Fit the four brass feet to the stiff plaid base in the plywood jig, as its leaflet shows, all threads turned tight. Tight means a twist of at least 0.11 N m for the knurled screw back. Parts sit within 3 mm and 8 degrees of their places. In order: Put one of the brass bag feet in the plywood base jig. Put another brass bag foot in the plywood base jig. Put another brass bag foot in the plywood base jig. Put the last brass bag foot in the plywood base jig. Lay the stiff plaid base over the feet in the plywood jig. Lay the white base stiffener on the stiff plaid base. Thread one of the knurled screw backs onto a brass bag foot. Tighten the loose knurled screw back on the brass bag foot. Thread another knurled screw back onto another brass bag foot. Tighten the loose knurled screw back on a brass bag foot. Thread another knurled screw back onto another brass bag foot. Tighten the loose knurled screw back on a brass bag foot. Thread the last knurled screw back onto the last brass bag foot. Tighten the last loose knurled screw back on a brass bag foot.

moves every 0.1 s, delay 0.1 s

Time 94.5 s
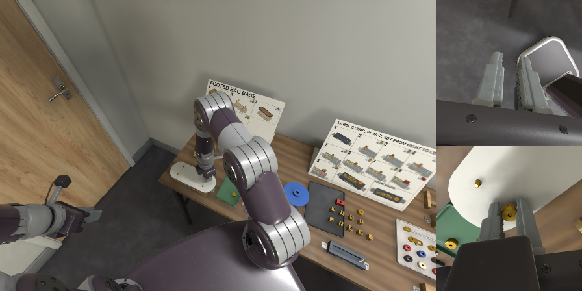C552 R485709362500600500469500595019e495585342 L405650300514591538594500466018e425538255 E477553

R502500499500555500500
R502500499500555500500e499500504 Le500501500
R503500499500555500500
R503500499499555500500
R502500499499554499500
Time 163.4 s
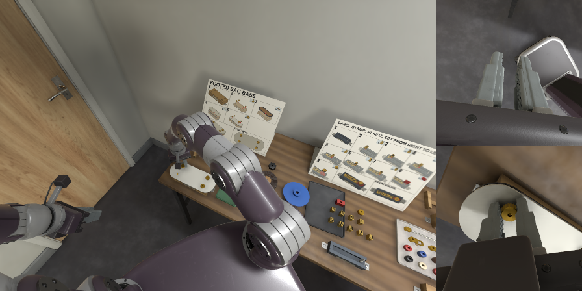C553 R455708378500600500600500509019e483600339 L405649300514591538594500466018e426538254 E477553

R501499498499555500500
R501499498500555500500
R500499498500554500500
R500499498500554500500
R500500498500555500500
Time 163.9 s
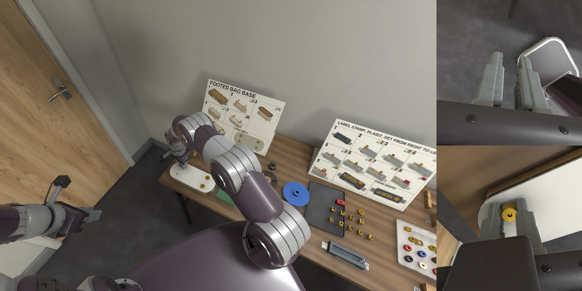C553 R455708378500600500560500420019e483600339 L405649300514591538594500466018e426538255 E477553

R500500498500555500500
R500499498500555500500
R500500498501554500500
R499500498501554500500
R499500499500551501500
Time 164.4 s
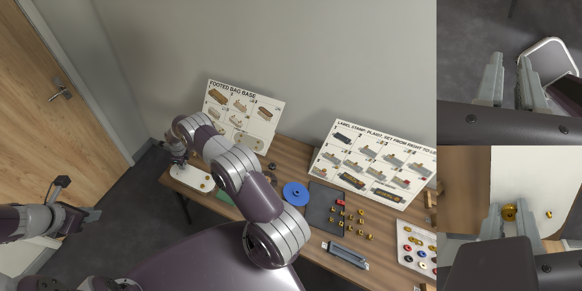C552 R455708378500600501462501408019e483600339 L405649300514591538594500466018e426538255 E477553

R499500499500532501500
hold
R500499499500502500500
hold
hold
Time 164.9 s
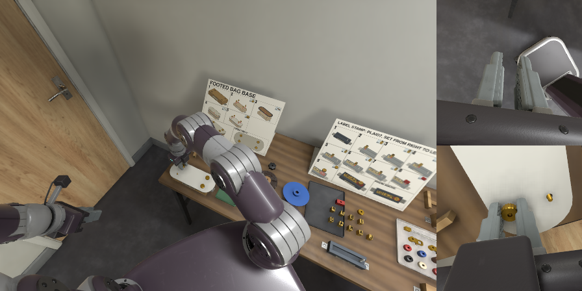C552 R455708377500600500437500423019e483600339 L405649300514591538594500466018e426538255 E477553

R500499499500476501510
R500500499500454501500
R500500499500446500500
R500499500500445500500
R501498500499445500500
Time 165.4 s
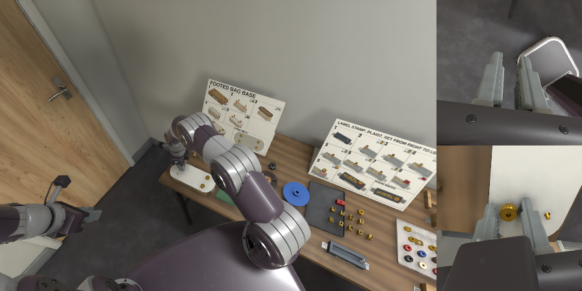C552 R455708378500600501506501400029e483600339 L405649300514591538594500466018e426538255 E477553

R501499500499445500500
R501499499500446501500
R501499499500446501500
R501499499499445500500
R501499499499445500500
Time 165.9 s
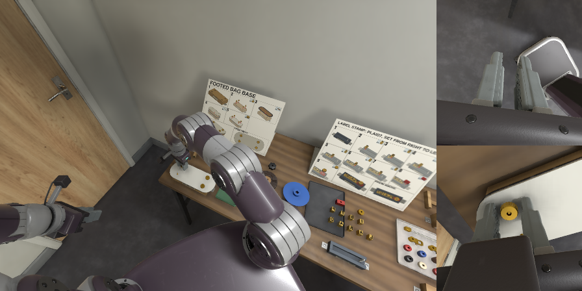C552 R455708378500600500589500454029e483601339 L405649300514591538594500466018e426538255 E477553

R501499500500445500500
R501499500500445500500e498499501
R501499499500446500500
R501500499500446500500
R501500499500445500500
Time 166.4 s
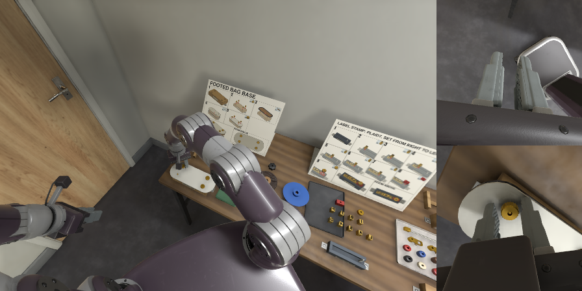C552 R455709378500600500585500552029e483601339 L405650300514591538594500466018e425538255 E477553

R501499499499445500500
R501499500499445500500
R501499500500446500500
R501499500500446501500
R501499499500445501500
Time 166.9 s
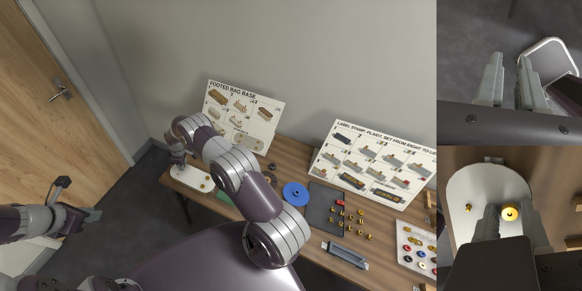C552 R455709378500600500499500600029e483601339 L405650300514591538594500466018e426538255 E477553

R501499499500445500500
R501499500500445500500
R501499500500446500500
R501499500500446500500
R501499499500445501500
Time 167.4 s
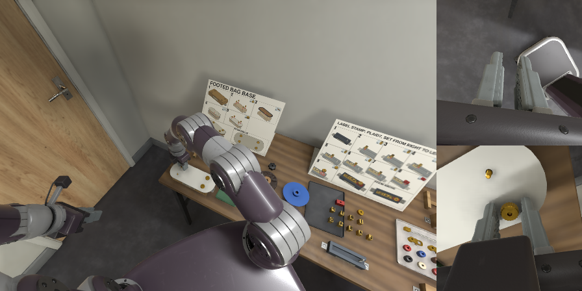C552 R455709378501600500414501551029e483601339 L405650300514591538594500466018e426538255 E477553

R501499499500445501500
R501499500500446500500
R501499500500449500500
R500499500500468500500
R501499499500489500500
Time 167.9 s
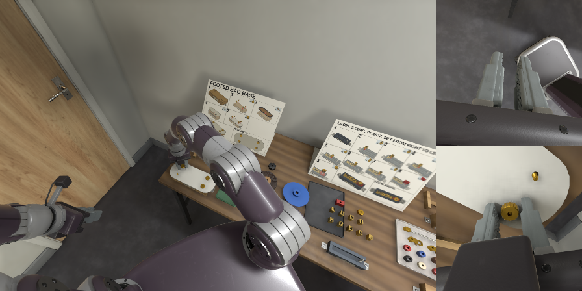C552 R455709378500600500406501465029e483601339 L405650300514591538594500466018e426538255 E477553

R501499499
hold
R501499499500504501485
R501499499500523501500
R501499500500543500500
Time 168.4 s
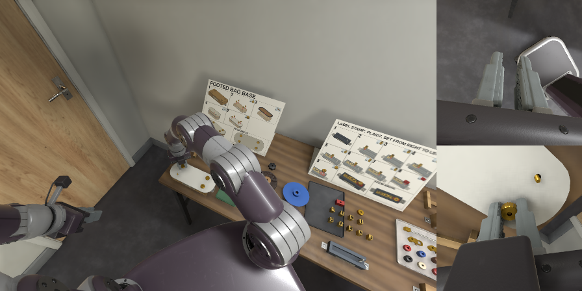C552 R455709378500600500403500478019e483601339 L405650300514591538594500466018e426538255 E477553

R501499500500553500500
R501499499501555500500
R501499499501555500500
R501499499500555500500
R501499499500555500500
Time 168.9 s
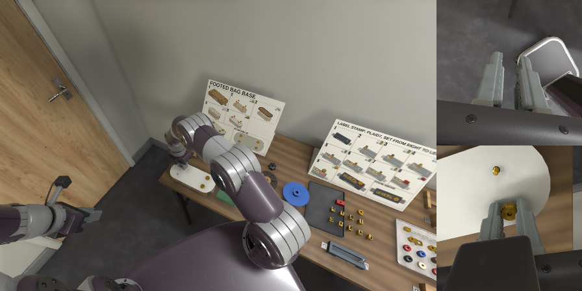C552 R455709378500600501430500571019e483601339 L405650300514591538594500466018e425538255 E477553

R501499499500554500500
R501500499500554500500
R501500499500555500500
R501499499500555500500
R501499498500555500500
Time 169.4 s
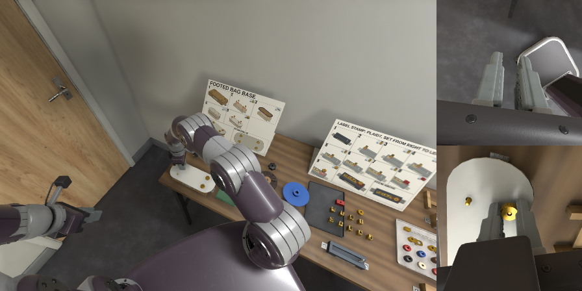C552 R455709378500600500524500597019e483601339 L405650300514591538594500466018e426538255 E477553

R501500498500554500500
R501500498500554500500
R501500498499555500500
R501500498499555500500
R500500498500555500500
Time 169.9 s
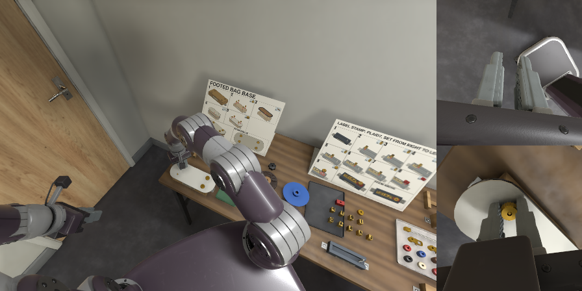C552 R455709378500600500596500529019e483601339 L405650300514591538594500466018e425538255 E477553

R500500498500555500500
R500500498500555501500
R500500498500555501500
R500500498500554500500
R500500498500554500500
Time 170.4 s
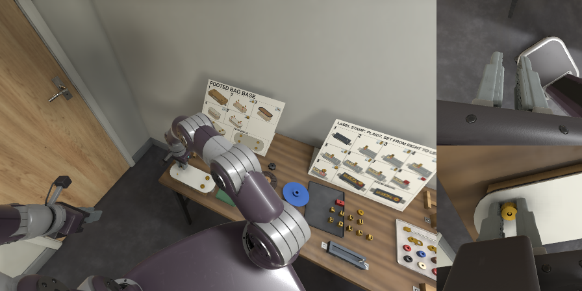C553 R455709378500600500575500433019e483601339 L405650300514591538594500466018e425538255 E477553

R500500499500555500500
R500500499500555501500
R500500499500555501500
R500500499500555500500
R500500499500555500500
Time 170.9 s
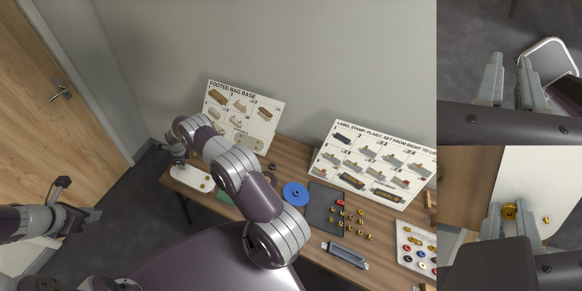C552 R455709378500600500481500402019e483601339 L405650300514591538594500466018e425538255 E477553

R500500499500551500500
R500500499500532500500
hold
hold
hold
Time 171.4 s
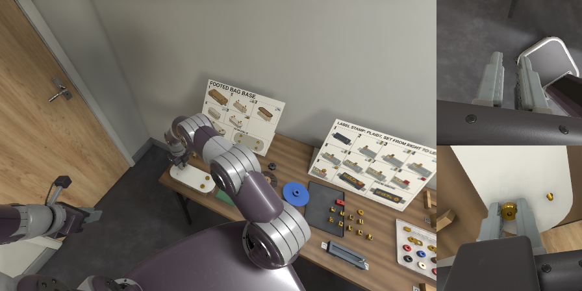C552 R455709378500600500437500422019e483602339 L405650300514591538594500466018e425538255 E477553

R501499499500500500500
hold
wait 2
R500499499500477501510
R500500499500454501500
R500500499500445501500
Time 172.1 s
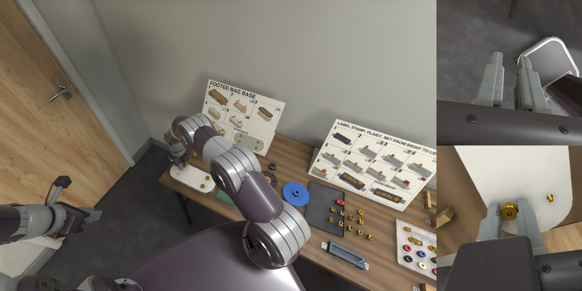C552 R455709378500600500456500410029e483601339 L405650300514591538594500466018e426538255 E477553

R500499499500445500500
R501499500500446500500
R501499500499445500500
R501499499499445500500
R501499499500446501500
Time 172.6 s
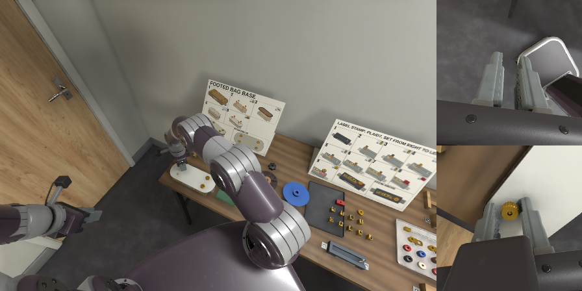C552 R454709378500600500555500416029e483602339 L405650300514591538594500466018e426538255 E477553

R501499499500446501500
R501499500500445500500
R501499500500445500500
R501499499499445500500
R501499499499445500500
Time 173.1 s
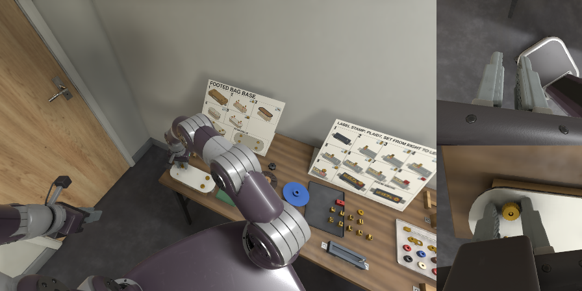C552 R454709378500600500600500504029e483602339 L405650300514591538594500466018e426538255 E477553

R501499499500446500500
R501499499500446500500
R501499499500445500500
R501499500500445500500
R501499500500446500500
